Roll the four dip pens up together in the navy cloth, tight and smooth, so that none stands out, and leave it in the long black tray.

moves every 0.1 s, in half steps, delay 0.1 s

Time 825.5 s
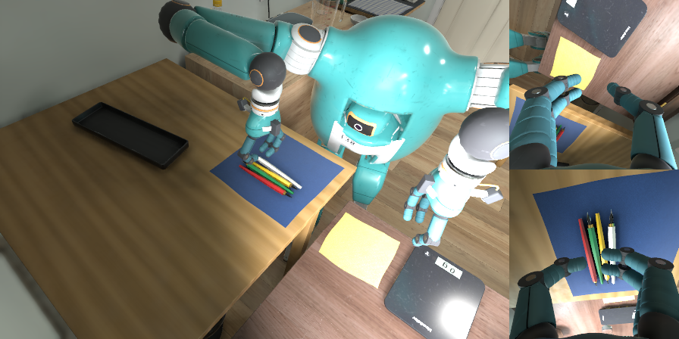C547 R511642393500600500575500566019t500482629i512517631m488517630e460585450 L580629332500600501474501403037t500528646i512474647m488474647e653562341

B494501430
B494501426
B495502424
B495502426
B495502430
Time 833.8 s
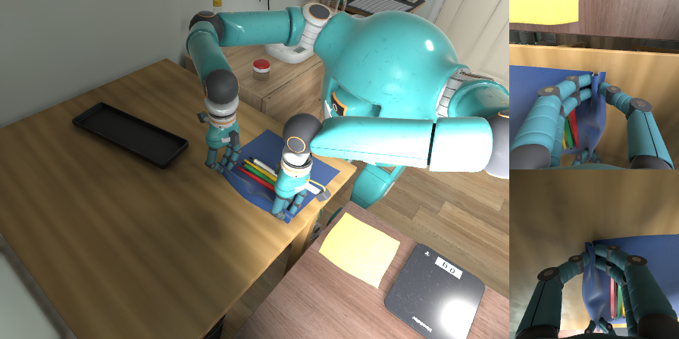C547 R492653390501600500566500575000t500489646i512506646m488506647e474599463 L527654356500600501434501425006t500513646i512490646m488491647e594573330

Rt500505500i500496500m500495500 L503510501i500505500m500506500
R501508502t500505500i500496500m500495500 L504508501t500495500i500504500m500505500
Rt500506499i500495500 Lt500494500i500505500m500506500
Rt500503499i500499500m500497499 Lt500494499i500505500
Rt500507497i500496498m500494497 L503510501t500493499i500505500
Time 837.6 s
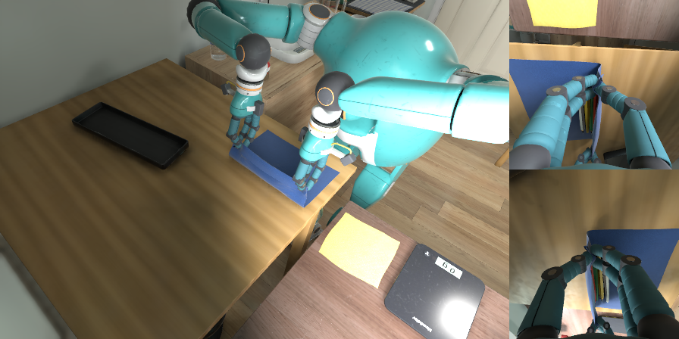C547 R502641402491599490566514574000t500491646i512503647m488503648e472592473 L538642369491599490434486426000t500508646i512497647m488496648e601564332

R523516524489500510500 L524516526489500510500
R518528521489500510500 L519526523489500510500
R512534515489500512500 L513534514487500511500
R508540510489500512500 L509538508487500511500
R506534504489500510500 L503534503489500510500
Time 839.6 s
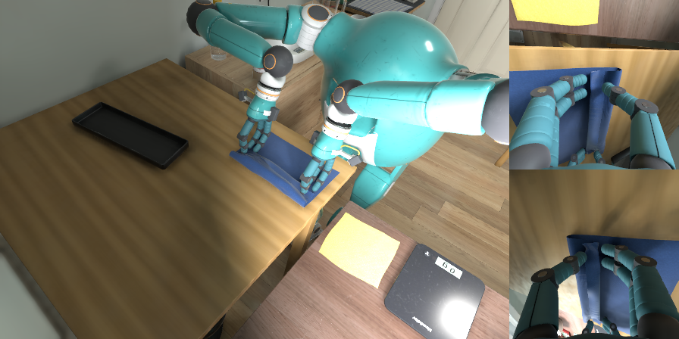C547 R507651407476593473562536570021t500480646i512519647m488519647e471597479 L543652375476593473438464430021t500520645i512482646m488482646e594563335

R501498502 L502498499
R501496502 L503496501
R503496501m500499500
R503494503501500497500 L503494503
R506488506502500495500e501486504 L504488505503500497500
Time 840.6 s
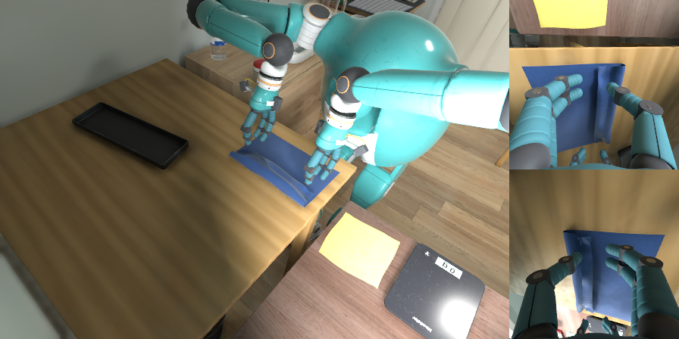C547 R511645411484597482559524577035t500473646i512526646m488525647e471592479 L547646379484597482431476432036t500527645i512474646m488475646e598560335

R531504529523442492500 L528504537509558476500
R533508533523436492500 L528510539509566478500
R533510533520434491500 L530512538511566482500
R531510528518440490500 L526510533511558483500
R521508518512458492500 L519506525509542489500
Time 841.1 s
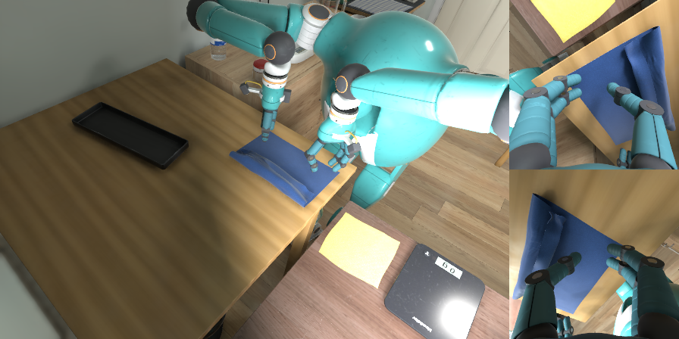C547 R520647421497600498505502600037t500472646i512527647m488526647e471594478 L555648390498600497402498482037t500528645i512473646m488474646e596564334

R512504511506476494500 L510504516506526494500
R504502505503490497500 L504502507
Le501496502
R500500500 L499500498500500500500
hold
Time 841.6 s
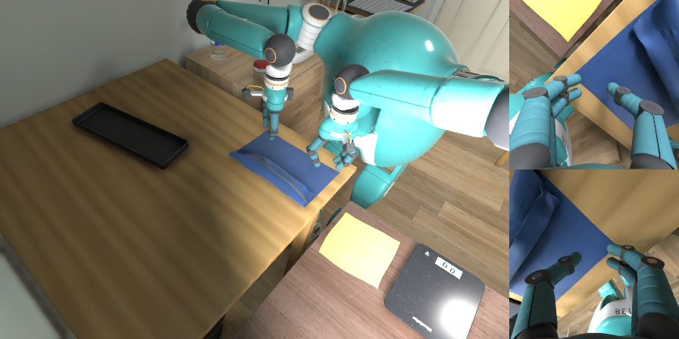C547 R522647422500600502494498600037t500472646i512527647m488526647e471595477 L557648392501600500400501494037t500528645i512473646m488474646e595564334

L500500500
R499504498 L499504498
R499516496 L494514496
R500526494 L490524495
R500528494 L492528494
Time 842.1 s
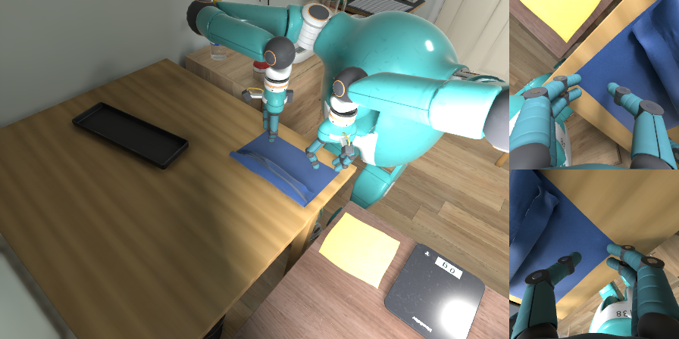C547 R522649422500600502494498600037t500472646i512527647m488526647e471596477 L556650391501600500400501494037t500528645i512473646m488474646e595565334

R499526498 L494528496
R500522500 L497522499
R501520502 L500520500
R498516501 L500516500m500500501
R498512501 L500512500t500501501i500500501m500499501
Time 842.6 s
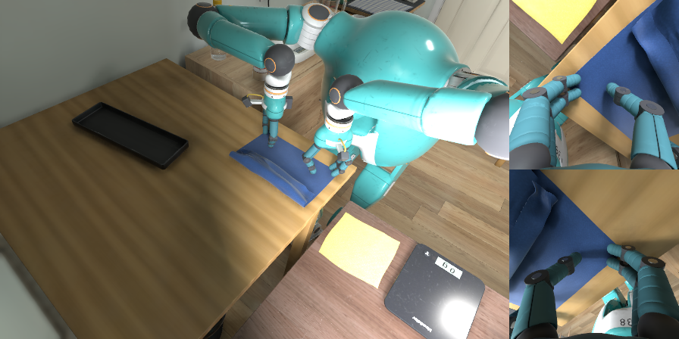C547 R522653421500600500494500600037t500473645i512527646m488526646e471599477 L555654391501600499400501494036t500527645i512473646m488474646e593568333

R500510500 L500508500t500498500i500501501m500501501
R501508502t500499501 Lt500495499i500504500m500503500
Ri500499501 L500508500t500492498i500506499m500506499
Lt500494498i500505499m500505499
Rt500498501 L501506497t500497500i500502500m500502500
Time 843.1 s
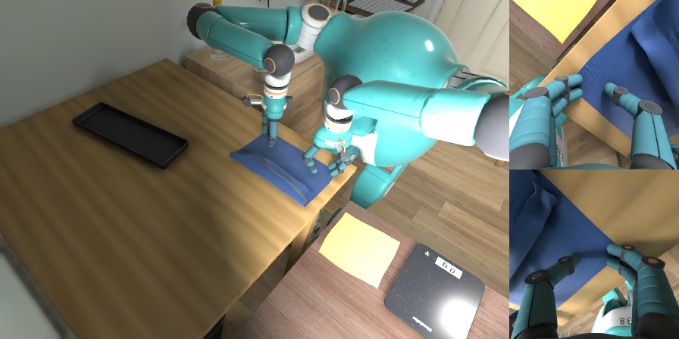C547 R522653421500600501494499600037t500473645i512527646m488526647e471599476 L555654391501600500400501494029t500522644i512477645m488477645e593568333

Lt500500501m500500501
Li500499501m500499501
R500508500 Lt500501501
Rt500502500i500498500m500498500 L499506498499500498500
R500506500t500504499i500497499m500497499 Lt500502501
R502506499t500507498i500494499m500494499 L498506501t500501501i500501501m500501501
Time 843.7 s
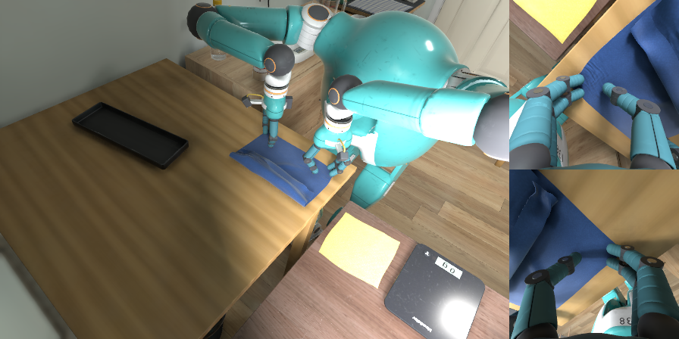C547 R522653421500600501494499600035t500473645i512525646m488525646e471599476 L555654391502600500400502494026t500521644i512478645m488478645e593568333

R504506499t500510497i500492498m500493498 L498506501t500500501i500500501m500500501
R504506499500500500500t500509498m500494499 L496506501t500496500i500503500m500503500
R501506497t500507499i500495499m500495499 L495506504t500492498i500506499m500506499
R501504497t500505500i500496500m500496500 Li500507499
R503506497m500496499 L497506503t500494498i500506499m500506499
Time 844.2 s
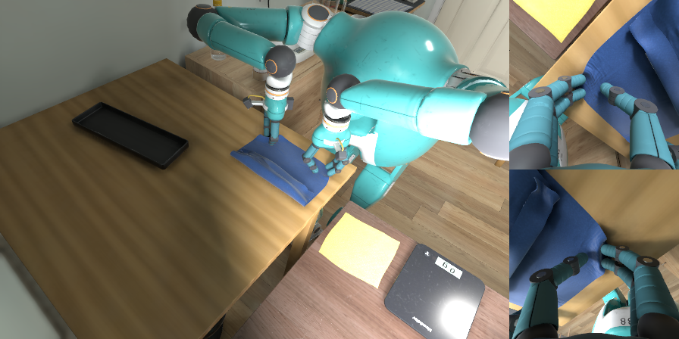C547 R523653421500600501494499600017t500483643i512517644m488518645e471599475 L554654391502600500400502494018t500516644i512481645m488481645e592568334

R503506497t500504499i500497500m500496500 Lt500495499i500504499
R503506497t500503499i500497500m500496500 L497504503i500503500m500504500
R503506497t500503500i500497500 L495504504t500497500i500503500
R503506497m500498500 L494506502t500498500i500503500m500503500
R503506497t500502500i500498501m500498500 L496506501t500497500i500503500
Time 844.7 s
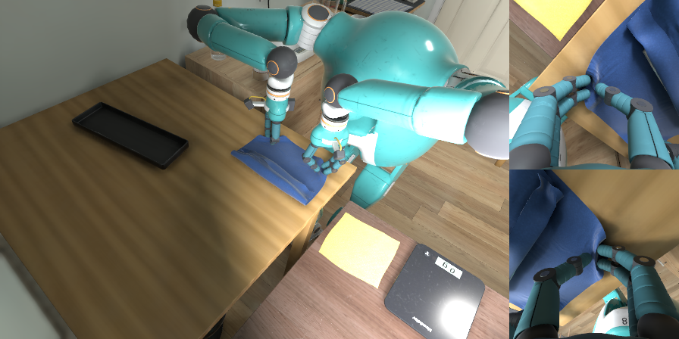C547 R524653420500600501494499600006t500489642i512512644m488512644e471599474 L553654392502600500400502494004t500509642i512488644m488488644e590568334

R503506497t500502500i500498501m500498500 L496506501m500502500
R503506497i500498501m500498500 L497506503t500498500m500502501
Rt500502500m500498500 Lt500498500i500502501
Ri500499500 L498506501m500502501
Rm500498500 Lt500498500i500502500
Rt500501501i500499501 Lt500498500i500502500m500502500
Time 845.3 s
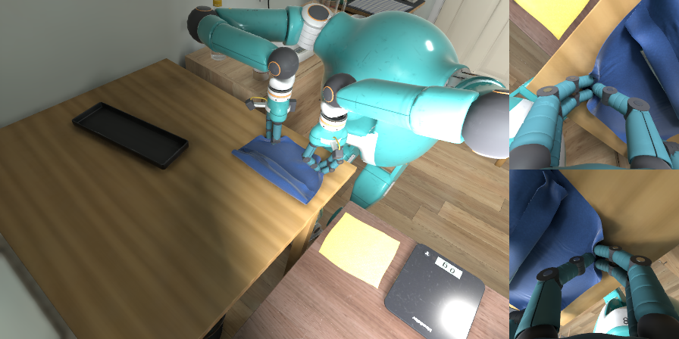C547 R524654419500600501494499600000t500492642i512508643m488508643e472600473 L552654393502600500400502494000t500506642i512492644m488492644e589568335

Rt500501500
Rt500501500i500499501 Li500502500
R500506500t500502500i500499501m500499501 Lt500498499m500501500
L500504500
R500504500m500499500
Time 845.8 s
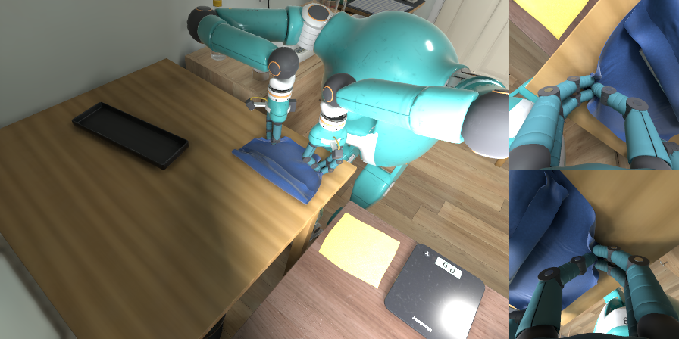C547 R524653419500600501494499600000t500494642i512507644m488507644e472600473 L552654393502600500400502494000t500505642i512492644m488493644e589568335

Rt500502500i500499501m500498500
R499502498i500498500 L500502500
Rt500503499
Rm500497500 Lm500501500
Ri500498500
Rt500503499 Li500502500
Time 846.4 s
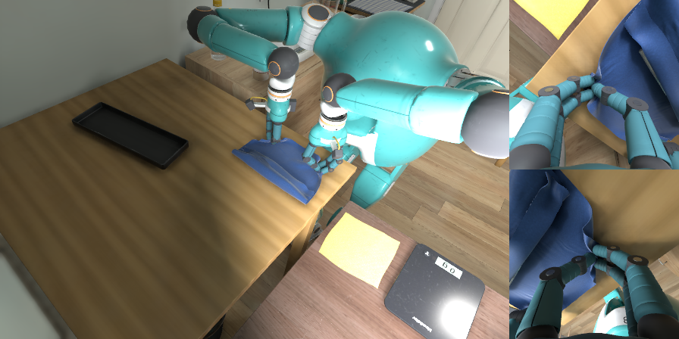C547 R524653419500600501494499600000t500494643i512506644m488506645e472599473 L552654393502600500400502494000t500505642i512492644m488493644e589568335

Ri500497500m500497499
R500504500t500504499
hold
Ri500497499
R500500500501500497500t500505498m500496499 L499500498503500501500
R500496500501500496500 L499494498504500501500
R497488499499500492500 L501488497509500501500m500502500
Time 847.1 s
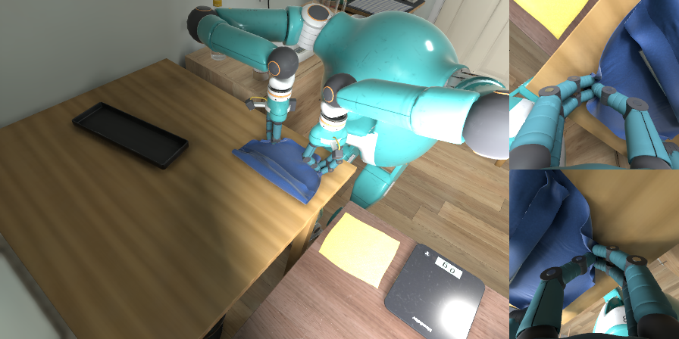C547 R524653419501600501494499600000t500494643i512506645m488506645e471599473 L552654393501600501400502494000t500505642i512492644m488493644e591568334

R497480499499500490500i500496499 L502482499510498503500
R500482500499500492500 L500484500510498503500t500497499i500503499
R500488500498500494500 L500490500507500502500
hold
L500498500
